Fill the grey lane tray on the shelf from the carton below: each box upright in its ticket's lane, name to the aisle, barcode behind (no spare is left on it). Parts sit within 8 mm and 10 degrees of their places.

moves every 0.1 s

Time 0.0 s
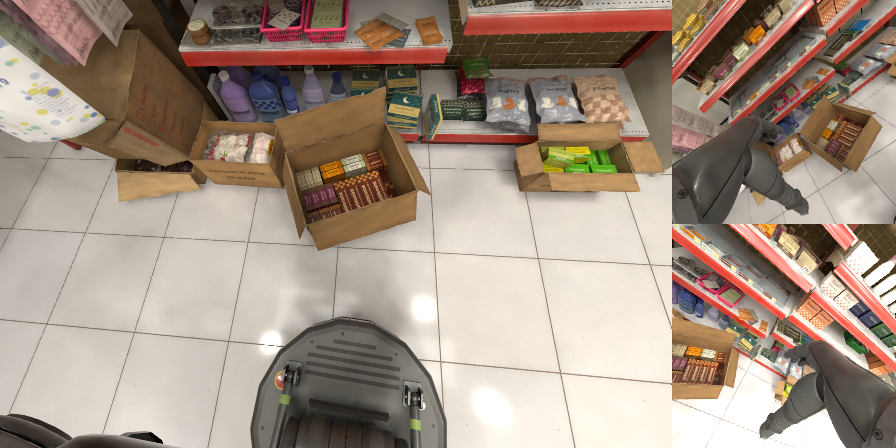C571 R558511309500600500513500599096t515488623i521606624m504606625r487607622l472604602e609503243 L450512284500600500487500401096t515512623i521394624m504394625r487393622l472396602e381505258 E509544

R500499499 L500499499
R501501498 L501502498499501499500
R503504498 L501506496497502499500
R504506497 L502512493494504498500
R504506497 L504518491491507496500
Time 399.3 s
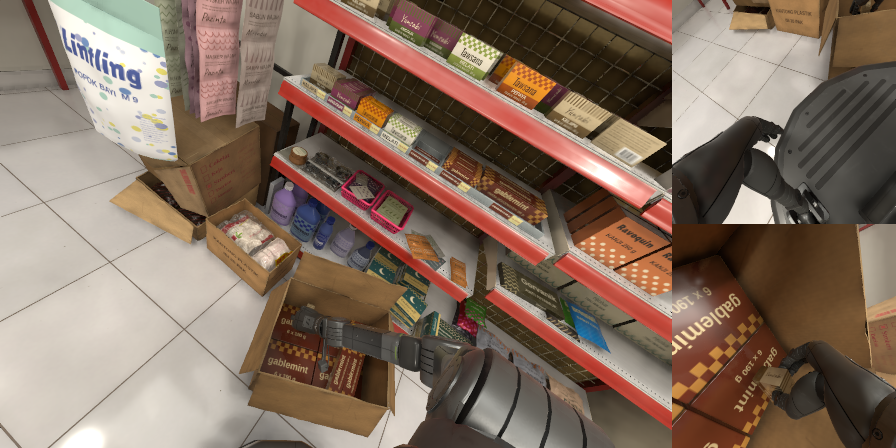C544 R550723331527588540404519522024t515530624i523569625m506568625r490542556l478542551e598613279 L484690193534593484544469415096t515512623i521394624m504394625r487393622l472396602e503603115 E452529

R503501499501518500500
R503501499501518499500
R503501499501519499500
R503501499502519499500
R503501500502519499500e487513481
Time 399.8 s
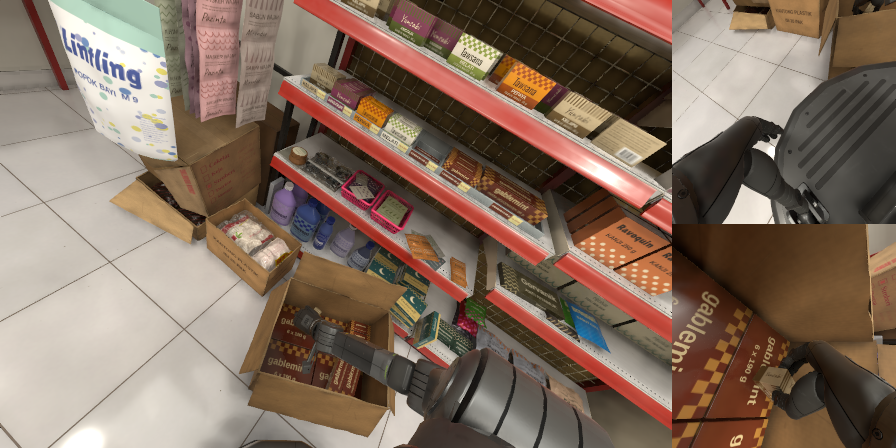C544 R552725330538587531416520550024t515530624i523569625m506568625r490542556l478542551e593620268 L484690193534593484544469415096t515512623i521394624m504394625r487393622l472396602e503603115 E452529

R502501499502519499500
R502501499502519500500
R502501497502518500500
R503501496502518499500
R502500494502518499500
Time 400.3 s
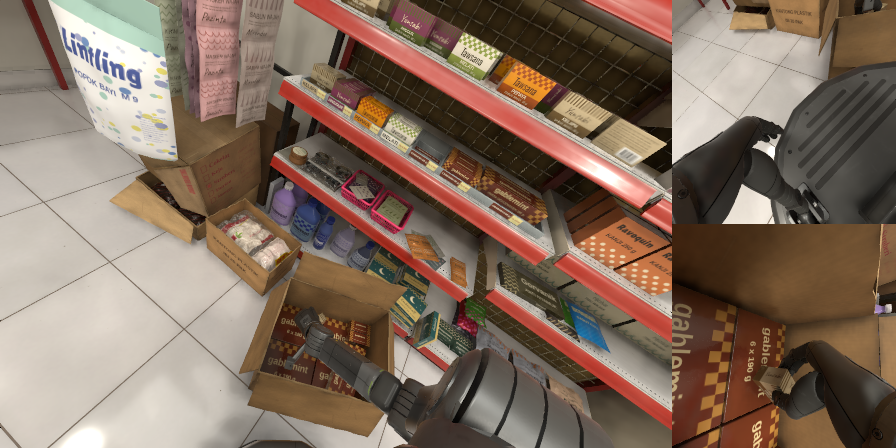C544 R554726328548586517440518578024t515530624i523569625m506568625r490542556l478542551e586626259 L484690193534593484544469415096t515512623i521394624m504394625r487393622l472396602e503603115 E452529

R502500491503519500500
R501501490504518501500t504537482m500481491r499501500
R501504490503515501500
R500506492502511500500
R500507495
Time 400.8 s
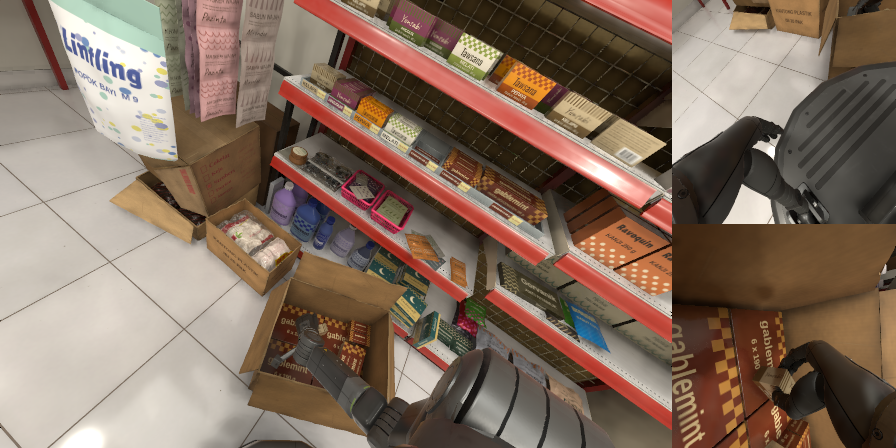C544 R554728323550586508462514591024t515530624i523569625m507568625r490543556l478542551e576630251 L484690193534593484544469415096t515512623i521394624m504394625r487393622l472396602e503603115 E452529

R499508498
R500507500e497500507
R500504500500500500500t503529488i498484495m498486494e500499507
R501501501t501510497i499494498m499495498e502499505
Rt500499500i500501500m501500500
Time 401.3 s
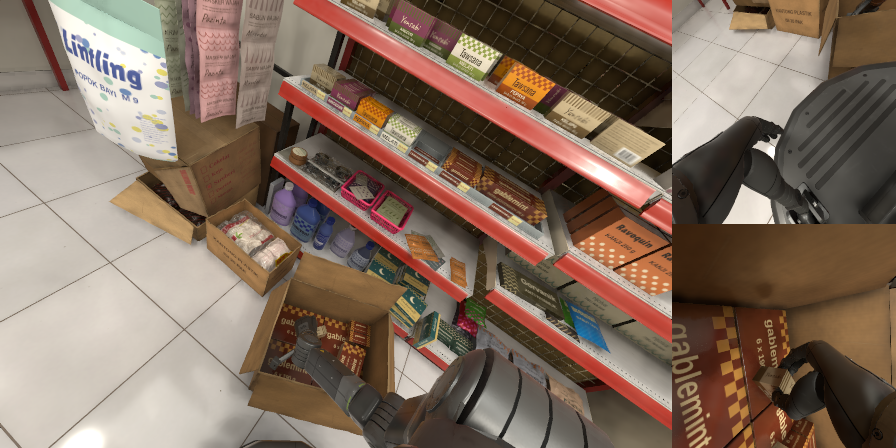C544 R554731323550586508462514592024t515529624i523569625m506568625r490543556l478542551e575631253 L484690193534593484544469416096t515512623i521394624m504394625r487393622l472396602e503603115 E452529

Rt500499500i500501500m501501500
Rt500499500i500502500m501502500
Ri500502500m500502500
R500499500501500501500t500498500i500504500m500504500
R503499501502500507500t500489500i500508500m500508500r500499502l501498502
R507499501504501513500t500488500i500506500m499507500r500498506l500499503
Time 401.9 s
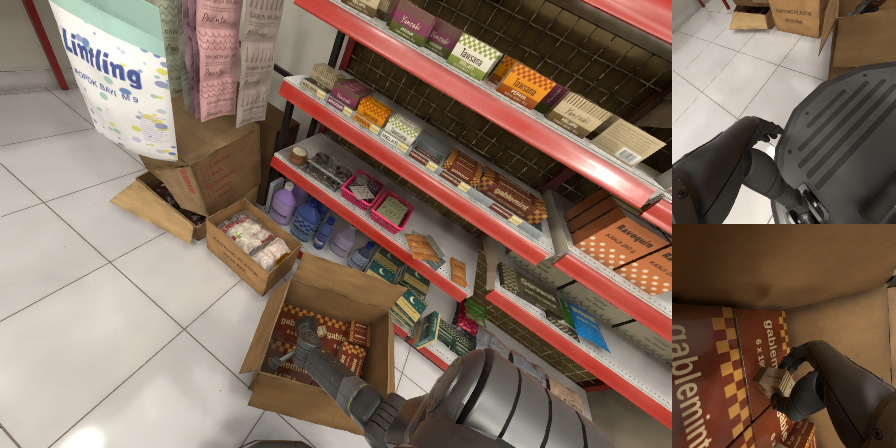C544 R554731323549587508462513592032t515525624i523573625m507572625r490543556l478542551e576630252 L484690193534593484544469415096t515512623i521394624m504394625r487393622l472396602e503603115 E452529

R510499502505501517500t500492500i500502500m499503500r500499504l501498506
R509498502505500518500t500498500r500499503l500499503
R509498502506500517500r500500502l501498503
R509498503506501517500l501499503
R510500501505501517500r500500502
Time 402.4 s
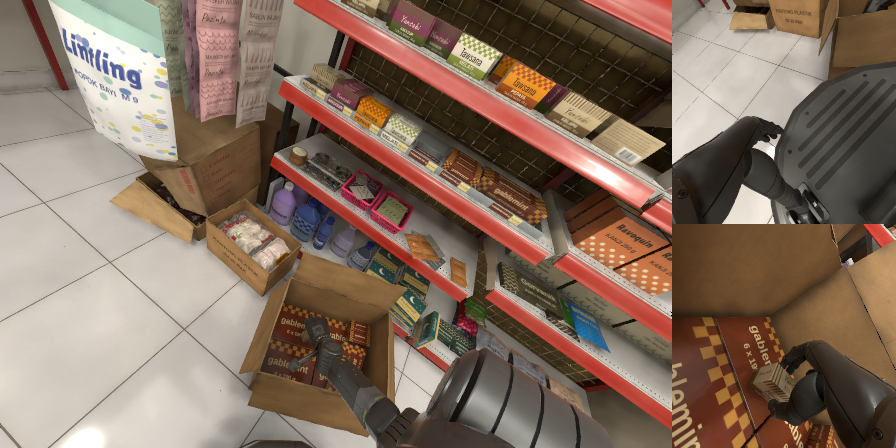C544 R558731325519597517462491592045t515516624i523577625m506576625r490541562l479539557e579629246 L484690193534593484544469415096t515512623i521394624m504394625r487393622l472396602e503603115 E452529

R510500501504500517500r500500502e468508485
R509501498504500517500r500500502l500500501e473507496
R508499501506500516500r500500502
R505499501504501511500
hold
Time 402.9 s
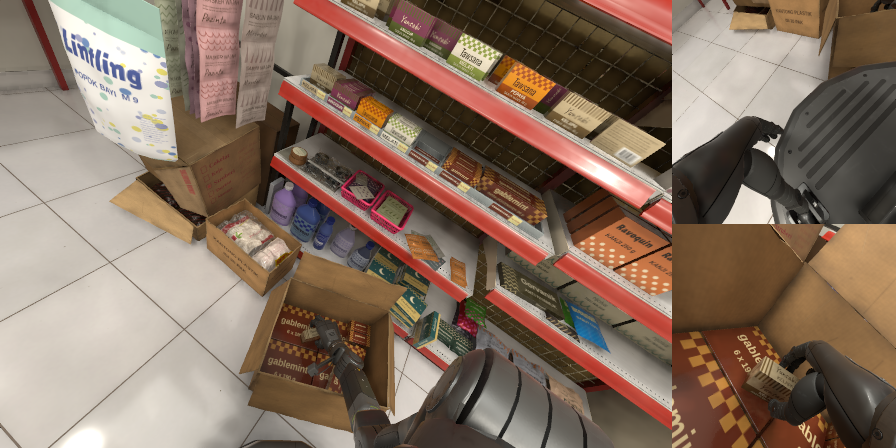C544 R561732325492597524468475591045t515516624i523577625m506576625r490541565l479539559e569632244 L484690193534593484544469415096t515512623i521394624m504394625r487393622l472396602e503603115 E452529

Rr500499501
Rt500502500i500497500m500498500
Rt500504500i500498500m500499500
Rt501516498i500492499m500493499r500500498l500501499
Rt500501500i500499500m500500501r500501500l500500501
Rt501511498i500493499m500494499r500501499l500501499
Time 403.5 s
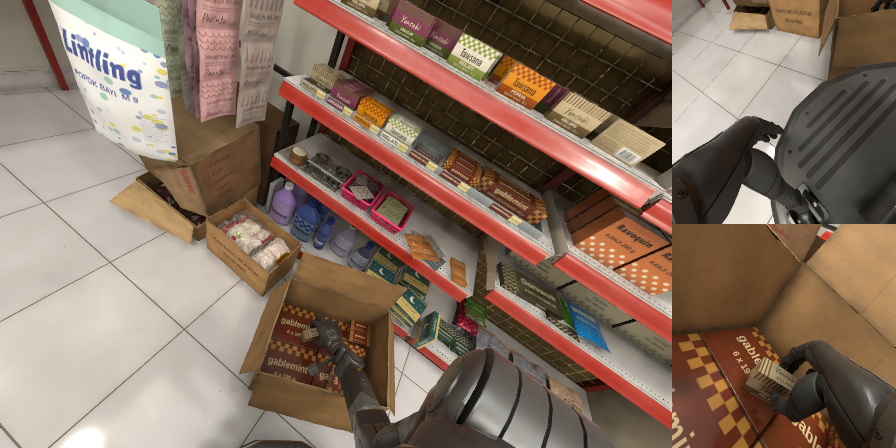C544 R561732326492597524468475591031t516526623i523571625m506572624r490540565l478539559e569632245 L484690193534593484544469415096t515512623i521394624m504394625r487393622l472396602e503603115 E452529

Rt499493502i500502501m500502501r500500501l501500501
Rt499499501i500499500m500498500
R500498500t500501500
Rt500501500i500499500
hold
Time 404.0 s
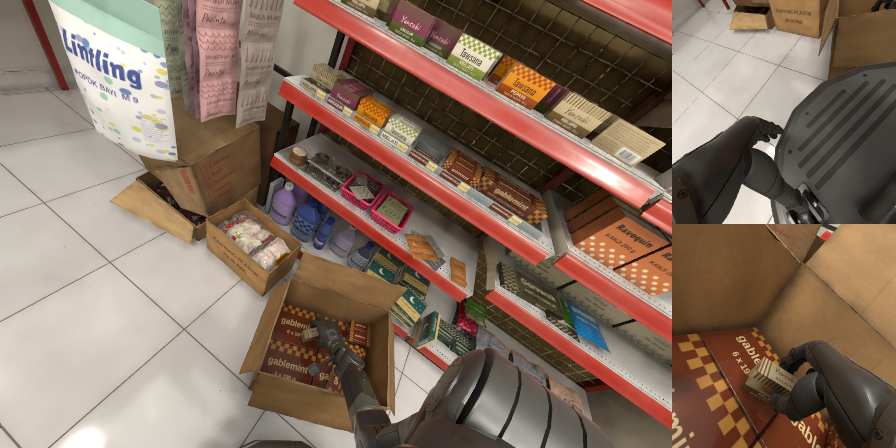C544 R561731326492597524468475591031t515525624i523571625m506571625r490540566l479539559e569632244 L484690193534593484544469415096t515512623i521394624m504394625r487393622l472396602e503603115 E452529

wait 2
Rt501514497i500494499m500494499r500500499l500500499
Rt500502500i500498500m500498500r500500501l499500500
Rt500506498i500497499m500497499r500500499l500500499
Rt501517495i499491498m500492497r500500498l500501498
R500499500t503526491i498487496m499488495r500500497
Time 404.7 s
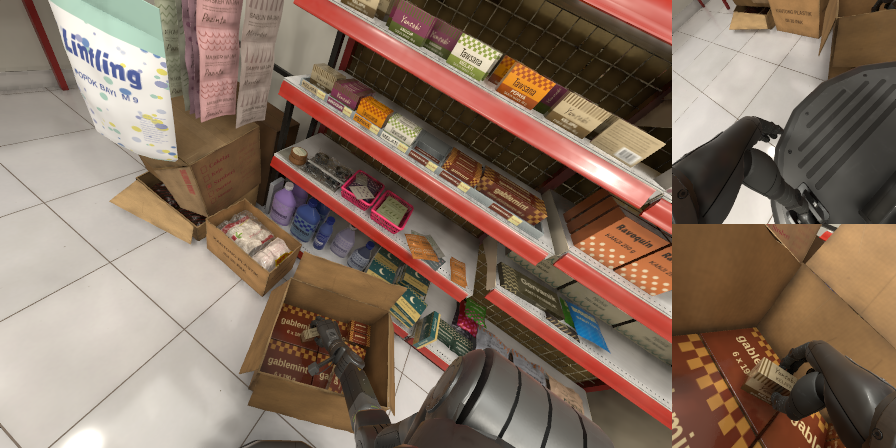C544 R561731326492597524468475591027t515527624i524568625m506569625r490540565l479539558e569632244 L484690193534593484544469415096t515512623i521394624m504394625r487393622l472396602e503603115 E452529

Rt504536485i498482494m499483493r500500497l501501497
Rt505537483i498481494m499482493r500500497
Rt505538482i498480493m499481492r500500497l501501498
Rt505538482r500500497l500500498
R500498500i497479493l500500498
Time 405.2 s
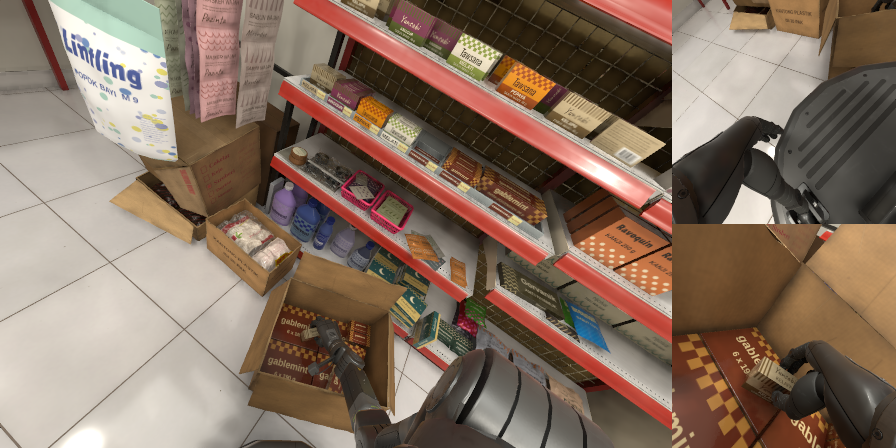C544 R561731326492597524468475591024t515529624i524567625m505568624r490540561l479541555e569632244 L484690193534593484544469415096t515512623i521394624m504394625r487393622l472396602e503603115 E452529

R500495500r500501497l500500498
R500492500t504538482l500501498
R500486500m500482493r500501498l500501498
R501482500
R500483500r500501498l500501499
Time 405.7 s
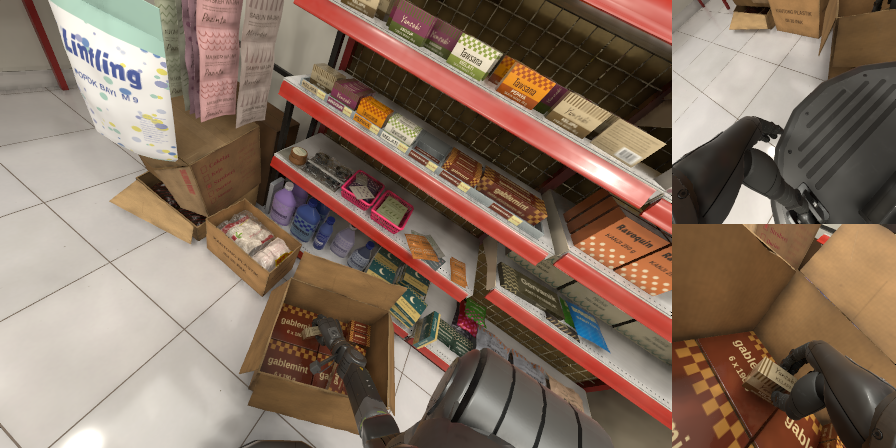C544 R561727326492597524468475591024t516528624i523567625m505567624r490541558l478541552e574630240 L484690193534593484544469415096t515512623i521394624m504394625r487393622l472396602e503603115 E452529

R500489500
R500494500
Rr499502499
hold
hold
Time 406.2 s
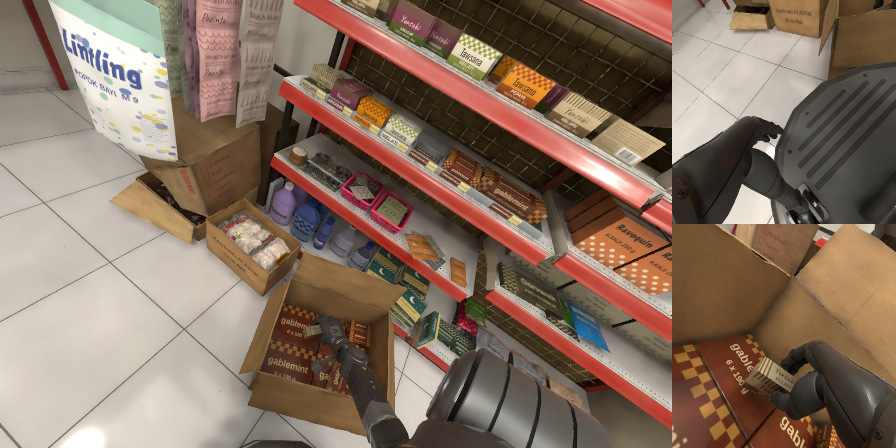C544 R561724326492597524468475591024t516528624i523567625m505567624r490543556l478542551e577629238 L484690193534593484544469415096t515512623i521394624m504394625r487393622l472396602e503603115 E452529

R499492498501502501500
R500483497502504502500
R501470494503507502500
R502458492504510503500
R502447488505512503500t503539481
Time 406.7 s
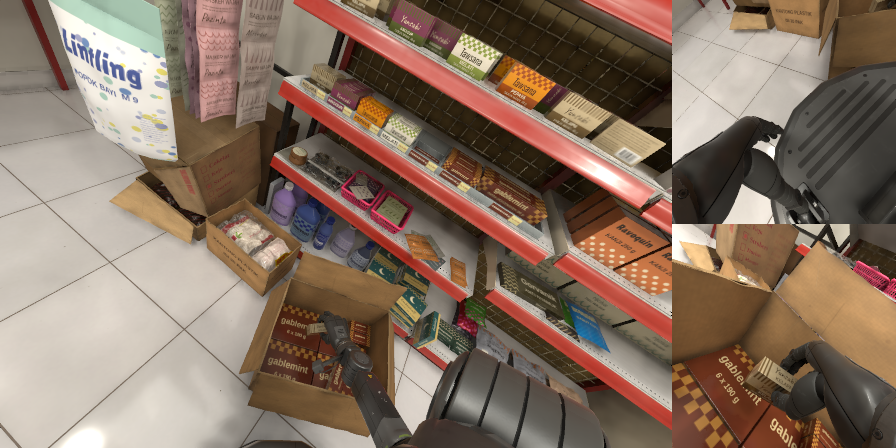C544 R562710323491595529480469593024t516528624i523567625m505567624r489543556l478542551e583625229 L484690193534593484544469415096t515512623i521394624m504394625r487393622l472396602e503603115 E452529

R502440486506513504500
R502436485505512503500e528470468
R501435485504512502500e527469473
R497434486503510501500e528469481
R492436487502509500500e534468494
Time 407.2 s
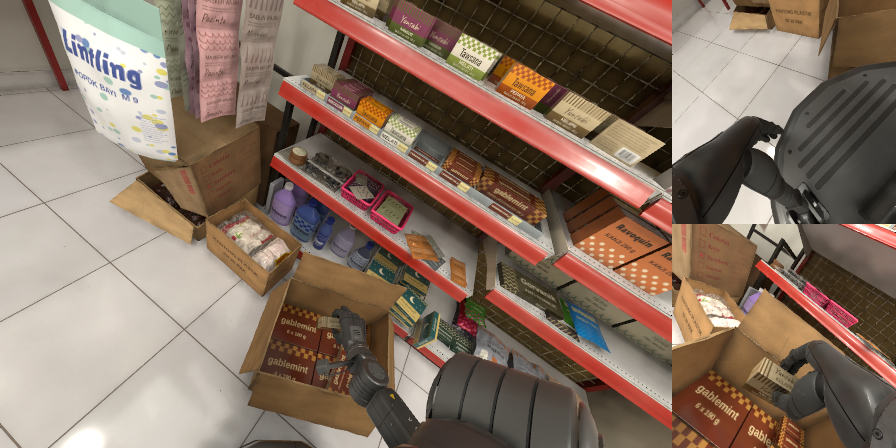C544 R562677316495593537501463593024t515528624i523567625m505567624r489543556l478542551e598609214 L484690193534593484544469415096t515512623i521394624m504394625r487393622l472396602e503603115 E452529

R484440490499507497500e539473515
R477447493497504495500e529485524
R469459498493500494500e513504531
R463470504491498493500e500521539
R456477510488494492500
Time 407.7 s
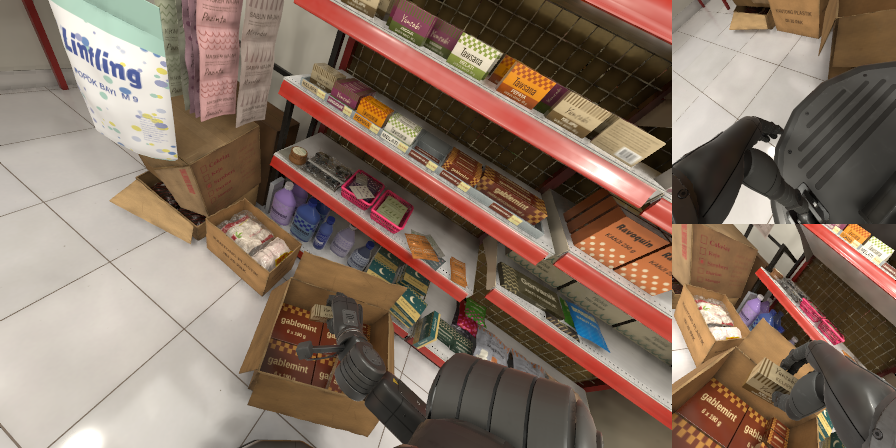C544 R548655314505596528501472596024t515528624i523567625m505567624r489543556l478542551e609605226 L484689193534593484544470415096t515512623i521394624m504394625r487393622l472396602e503603115 E452529

R452481516487492493500
R447482522486489496500
R444480525485486499500
R448474527487484502500e465518572
R454466529490482505500
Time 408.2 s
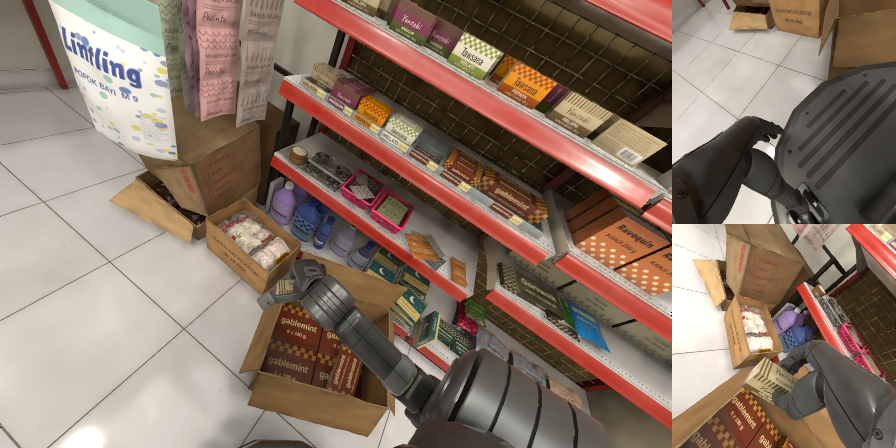C544 R521644324505600506477495597024t515528624i523567625m505567624r489543556l478542551e593622260 L484690193534593484544469415096t515512623i521394624m504394625r487393622l472396602e503603115 E452529

R473461528494482507500
R493459528498482508500
R520462528503486506500
R540470527506491503500
R549481522506497500500
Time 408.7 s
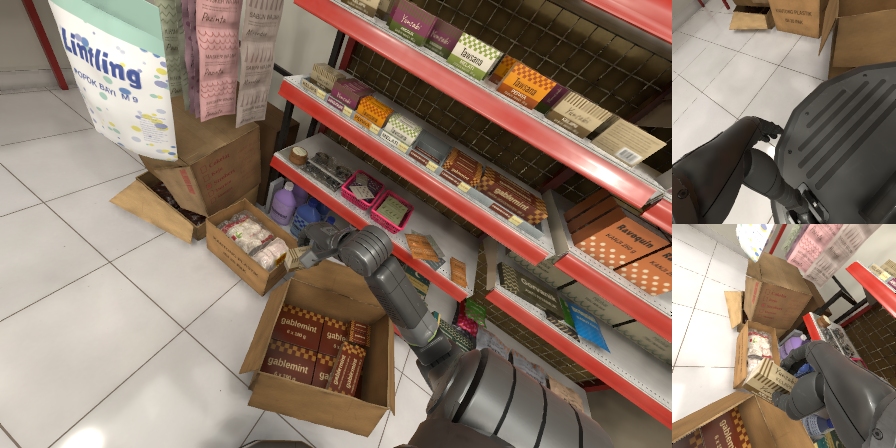C544 R524628337495600506455492589024t515528624i523567625m505567624r489543556l478542551e599614275 L484690193534593484544469415096t515512623i521394624m504394625r487393622l472396602e503603115 E452529

R546488518505501498500
R530494510
hold
R501499500501500500500
hold
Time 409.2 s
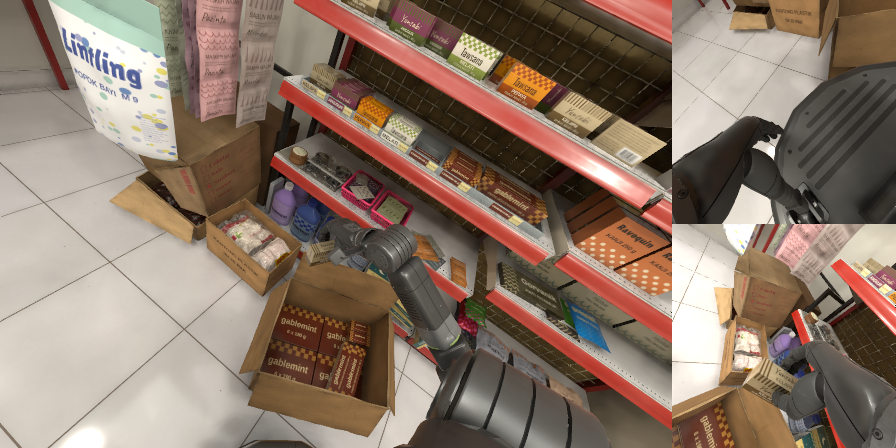C544 R537625343497599511455489589024t514528624i523567625m505567624r489543556l478542551e606610271 L484690193534593484544469415096t515512623i521394624m504394625r487393622l472396602e503603115 E452529

Rt503539481i499480493
R499499499
B505505498
B512513496
B522522493
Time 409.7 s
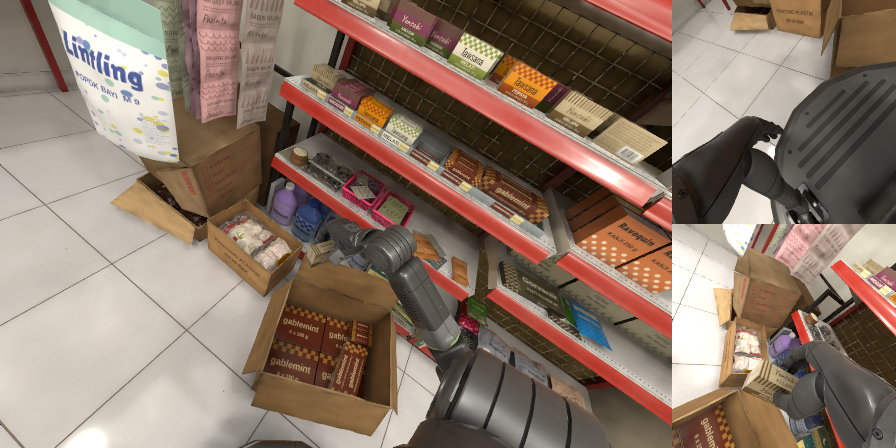C544 R536625343496599511456488589024t512528624i524566625m506568625r489543556l478542551e606611271 L483690193534593484544470415096t515512623i521394624m504394625r487393622l472396602e504603115 E452529

B530530490
B537537488
Rt506539482m500481492 B542542486
B546546485
B547547484
